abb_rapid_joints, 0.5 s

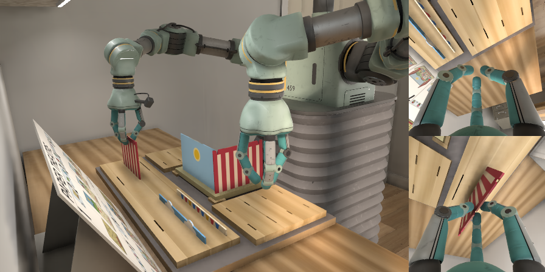R joints 106 24 -113 70 -100 93 -166, 620 -182 137, 6 0 -100, 100 0 6, 15, tips 0 -15 146, 13 8 146, -13 8 147. L joints 119 47 -123 97 -99 92 -165, 510 304 158, 1 0 -100, -100 0 -1, 16, tips 0 16 147, 14 -8 147, -14 -8 146. Torso joints 355. Base. Camera 878 736 408, -47 -83 -28, -86 50 -4
T_ROB_R: MoveAbsJ [106.0,24.3,-113.1,69.9,-100.4,92.7,-166.4], vmax, fine, tool0;
T_ROB_R: g_MoveTo 14.7;
T_ROB_R: Set_thumb [0.0,-15.2,146.0];
T_ROB_R: Set_index [13.4,7.7,146.5];
T_ROB_R: Set_middle [-13.5,7.5,146.6];
T_ROB_L: MoveAbsJ [119.3,47.2,-122.7,97.1,-99.5,92.4,-165.2], vmax, fine, tool0;
T_ROB_L: g_MoveTo 15.7;
T_ROB_L: Set_thumb [0.0,16.0,146.8];
T_ROB_L: Set_index [13.7,-7.6,147.0];
T_ROB_L: Set_middle [-13.5,-8.2,146.5];
Set_torso [355.5];
Set_base [0.0,0.0,0.0];

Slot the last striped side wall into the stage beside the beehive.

T_ROB_R: MoveAbsJ [106.0,24.5,-113.1,70.6,-100.6,92.5,-165.8], vmax, fine, tool0;
T_ROB_R: g_MoveTo 6.0;
T_ROB_R: Set_thumb [0.0,-11.2,146.0];
T_ROB_R: Set_index [9.4,5.7,146.4];
T_ROB_R: Set_middle [-9.4,5.5,146.5];
T_ROB_L: MoveAbsJ [118.1,45.6,-121.9,96.6,-99.3,91.7,-163.7], vmax, fine, tool0;
T_ROB_L: g_MoveTo 15.4;
T_ROB_L: Set_thumb [0.0,16.0,147.1];
T_ROB_L: Set_index [13.6,-7.5,147.0];
T_ROB_L: Set_middle [-14.1,-8.0,146.7];
Set_base [0.0,-0.1,0.0];
